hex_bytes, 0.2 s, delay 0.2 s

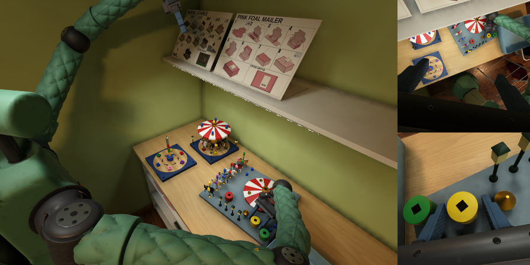R 239 931 553, -61 69 -37, -52 0 85, 58. L -65 133 920, 33 94 -12, 6 -15 -99, 110. Base. Camera 968, -2 58 82, 100 4 0

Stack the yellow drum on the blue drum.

7FE8097FF7FE8057FDB3D8027FD802800800800000800800800
